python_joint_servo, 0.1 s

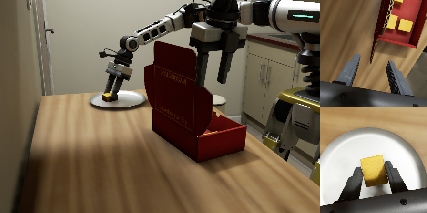R joints 83 59 -105 62 100 -44 -7, 580 -461 29, 44 6 -90, 14 -99 0, 42. L joints 104 26 -99 60 111 -88 -55, 568 153 226, 0 -17 -99, -100 -1 0, 50. Torso joints 447. Base. Camera 1010 728 405, -46 -83 -32, -88 48 1
right.servo_j([1.449, 1.028, -1.836, 1.087, 1.752, -0.763, -0.126])
right.gripper.move(0.042)
left.servo_j([1.822, 0.449, -1.729, 1.054, 1.933, -1.542, -0.960])
left.gripper.move(0.050)
torso.move(0.447)
base.move(0.000, 0.000, 0.000)

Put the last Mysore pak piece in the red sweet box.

right.servo_j([1.448, 1.028, -1.834, 1.086, 1.754, -0.763, -0.133])
right.gripper.move(0.039)
